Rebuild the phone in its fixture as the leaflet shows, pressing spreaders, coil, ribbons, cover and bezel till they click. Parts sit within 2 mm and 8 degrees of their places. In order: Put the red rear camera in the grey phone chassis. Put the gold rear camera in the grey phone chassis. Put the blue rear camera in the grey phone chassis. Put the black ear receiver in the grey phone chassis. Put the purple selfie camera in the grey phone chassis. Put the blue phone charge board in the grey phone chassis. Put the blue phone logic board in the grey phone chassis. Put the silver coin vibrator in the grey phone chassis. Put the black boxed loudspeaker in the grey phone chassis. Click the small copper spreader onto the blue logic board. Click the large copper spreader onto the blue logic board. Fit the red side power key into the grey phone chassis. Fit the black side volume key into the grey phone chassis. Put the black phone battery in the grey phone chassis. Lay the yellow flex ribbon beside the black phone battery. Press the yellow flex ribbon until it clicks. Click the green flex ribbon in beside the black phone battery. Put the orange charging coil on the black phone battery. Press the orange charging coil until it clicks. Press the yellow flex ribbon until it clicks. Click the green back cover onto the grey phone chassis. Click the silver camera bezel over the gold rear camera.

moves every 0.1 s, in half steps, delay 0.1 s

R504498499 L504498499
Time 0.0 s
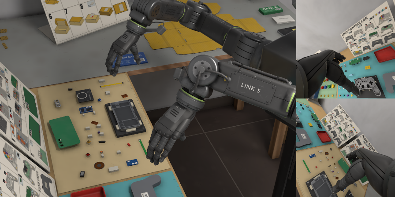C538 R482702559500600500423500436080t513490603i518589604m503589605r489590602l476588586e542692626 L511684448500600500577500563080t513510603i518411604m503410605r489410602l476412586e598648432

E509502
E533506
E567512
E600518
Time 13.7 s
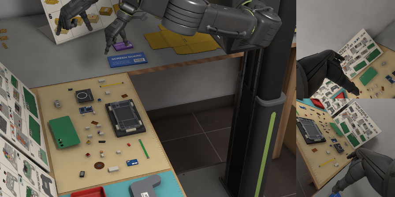C538 R469735641500600500423500436060t513489603i513589604m505537562r491534556l482532550e517667721 L444676555501600502597499524060t513511603i513412604m505463563r491467555l482467550e525639506

L582674343504520499500e608624364
L613678353502520501500e633618376
L640674368500520500500e655608391
L660660389500520500500e671594415
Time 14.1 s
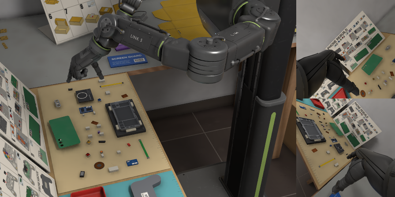C538 R469735641500600500423500436060t513489603i513589604m505537562r491534556l482532550e517667722 L458704530500600504599499513060t513511603i513412604m505463563r491467555l482467550e546658484

L675640410498520499500e679572437
L676614433496520501500e679550457
L669590454496518501500
L653566472496516499500
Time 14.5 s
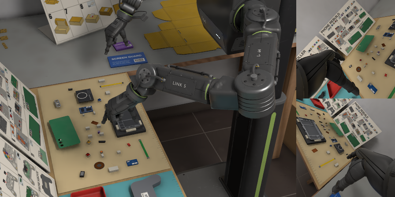C538 R469735641500600500423500436060t513489603i513589604m505537562r491534556l482532550e517667722 L485727515500600502600500501060t513511603i513412604m505463563r491467555l482467550e575668476

L629544484496514499500
L601528492496512499500
L568516496
hold
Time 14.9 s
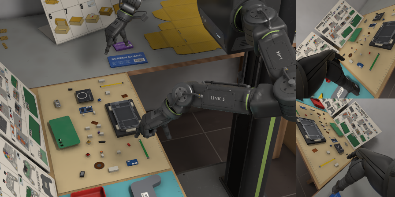C538 R469735641500600500423500436060t513489603i513589604m505537562r491534556l482532550e516667721 L506735512499600500600501493060t513511603i513412604m505463563r491467555l482467550e593667476

L516504501
hold
hold
L502498501
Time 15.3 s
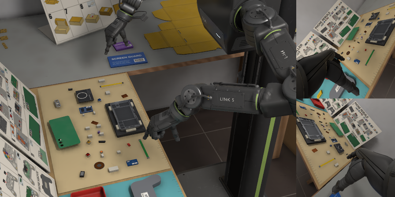C538 R469735641500600500423500436060t513489603i513589604m505537562r491534556l482532550e516667721 L509736512500600500600500492060t513511603i513412604m505463563r491467555l482467550e595667476

hold
L497500501500502500500t500496501i500504501
L486504504500504500500t500492501i500509498
L470510509500508500500t500489497i500512491
L445520514500514500500t500488491i500510489
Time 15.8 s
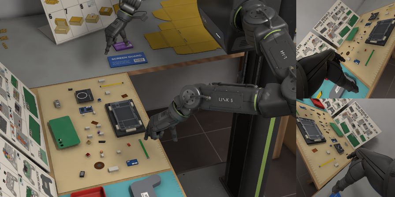C538 R469735641500600500423500436060t513489603i513589604m505537562r491534556l482532551e516667721 L507736513500600500600500490046t513502604i513424603m505463563r491467555l482467550e592668476

L423528518500522500500t500488487i500509489
L402538524500526500500t500490490i501510494
L389542526499528502500t500489494i501510497
L382542528499530502500t501490498i501509499
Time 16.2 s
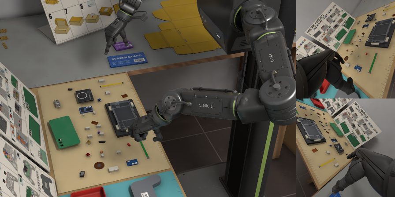C538 R469735641500600500423500436060t513489603i513589604m505537562r491534556l482532550e516667721 L492742516501600500597499477025t513488591i514437592m505463563r491467555l482467550e576672476

L380542528499530502500t501489499i501508500
L380542528499530502500t501491500
L380542529499530502500i501505500
L382542528499530502500t500501500i500502499
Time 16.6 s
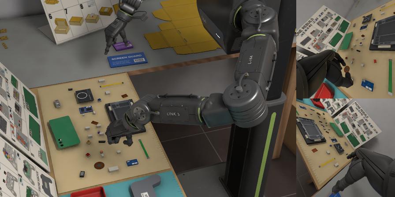C538 R469735641500600500423500436060t513489603i513589604m505537562r491534556l482532550e516667721 L472750520501600500592499460009t514476591i515445592m505463563r491467555l482467550e555677481

L385542527499530502500t500499498i501510496m500500498r500500499l500500499
L390538524499528504500t500502500i500501500m501500500r500499500l501500500
L404536520499526504500t500499499i500501500m500500501
L431536514t500500501i499496502m500500501r500500501
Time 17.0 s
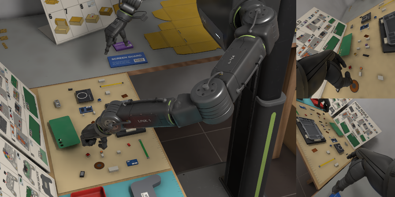C538 R469735641500600500423500436060t513489603i513589604m505537562r491534556l482532550e517667721 L453757524501600500584499446008t514477590i515449591m506464562r492466555l482467550e538684493

L460534508499510502500t500498500
hold
L497512501
hold
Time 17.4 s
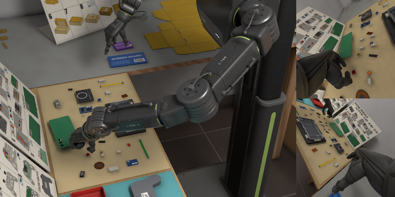C538 R469735641500600500423500436060t513489603i513589604m505537562r491534556l482532550e517667722 L448761525501600500581499442007t514475590i515446592m505463562r492466556l483467550e533688499

hold
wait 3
L503496499
hold
hold
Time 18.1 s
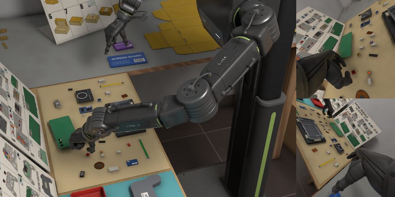C538 R469735641500600500423500436060t513489603i513589604m505537562r491534556l482532550e517667722 L448761525500600499581499442007t514475590i515446592m505463562r492466556l483467550e533688499

hold
L507508504502504501500
L510520507502508501500
L512530508500508500500
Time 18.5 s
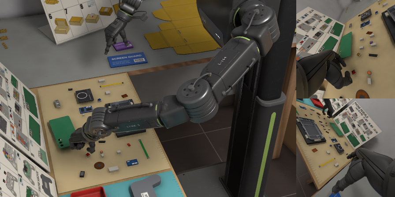C538 R469735641500600500423500436060t513489603i513589604m505537562r491534556l482532550e517667722 L448762526500600500580500441007t514475590i515446592m505463562r492466556l483467550e533689499

L513534506499508502500
L510528503
L506522502
L504512501
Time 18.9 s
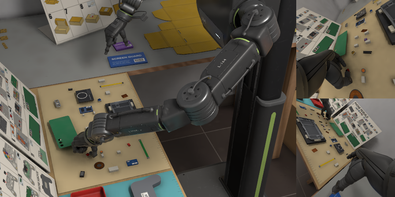C538 R469735641500600500423500436060t513489603i513589604m505537562r491534556l482532550e517667722 L450767526499600500578500438007t514475590i515446592m505463562r492466556l483467550e534693500

hold
hold
hold
Lt500496500i500505500
hold
